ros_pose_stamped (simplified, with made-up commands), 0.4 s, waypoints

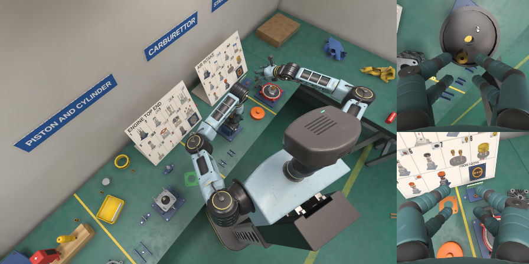R 602 -380 252, 74 7 -67, 9 -100 0, 32, tips 19 -24 131, 19 24 131, -19 24 131, -19 -24 131. L 443 -93 205, -2 1 -100, -62 -78 1, 29, tips 18 23 131, 19 -23 131, -19 -22 131, -19 22 131. Base. Camera 56 337 1144, 38 -22 -90, -49 -87 0
right_pose: {position: {x: 0.6023, y: -0.3795, z: 0.2520}, orientation: {x: -0.912, y: -0.040, z: -0.407, w: 0.020}}
right_gripper: {position: 0.0317}
right_thumb: {thumb_x: 0.0185, thumb_y: -0.0241, thumb_z: 0.1308}
right_index: {index_x: 0.0186, index_y: 0.0238, index_z: 0.1313}
right_middle: {middle_x: -0.0186, middle_y: 0.0236, middle_z: 0.1310}
right_ring: {ring_x: -0.0186, ring_y: -0.0240, ring_z: 0.1309}
left_pose: {position: {x: 0.4429, y: -0.0926, z: 0.2050}, orientation: {x: 0.944, y: -0.331, z: -0.010, w: 0.001}}
left_gripper: {position: 0.0290}
left_thumb: {thumb_x: 0.0185, thumb_y: 0.0226, thumb_z: 0.1311}
left_index: {index_x: 0.0186, index_y: -0.0226, index_z: 0.1312}
left_middle: {middle_x: -0.0186, middle_y: -0.0222, middle_z: 0.1309}
left_ring: {ring_x: -0.0186, ring_y: 0.0223, ring_z: 0.1310}
base: {forward: 0.0000, left: 0.0000, turn_left: 0.000}

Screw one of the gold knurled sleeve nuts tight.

right_pose: {position: {x: 0.6021, y: -0.3794, z: 0.2520}, orientation: {x: -0.912, y: -0.037, z: -0.408, w: 0.018}}
right_gripper: {position: 0.0322}
right_thumb: {thumb_x: 0.0185, thumb_y: -0.0245, thumb_z: 0.1309}
right_index: {index_x: 0.0186, index_y: 0.0235, index_z: 0.1315}
right_middle: {middle_x: -0.0186, middle_y: 0.0239, middle_z: 0.1311}
right_ring: {ring_x: -0.0186, ring_y: -0.0243, ring_z: 0.1310}
left_pose: {position: {x: 0.4402, y: -0.0894, z: 0.1935}, orientation: {x: 0.942, y: -0.331, z: -0.058, w: -0.017}}
left_gripper: {position: 0.0207}
left_thumb: {thumb_x: 0.0185, thumb_y: 0.0196, thumb_z: 0.1306}
left_index: {index_x: 0.0186, index_y: -0.0179, index_z: 0.1309}
left_middle: {middle_x: -0.0186, middle_y: -0.0188, middle_z: 0.1304}
left_ring: {ring_x: -0.0186, ring_y: 0.0188, ring_z: 0.1304}
base: {forward: 0.0000, left: -0.0001, turn_left: 0.000}
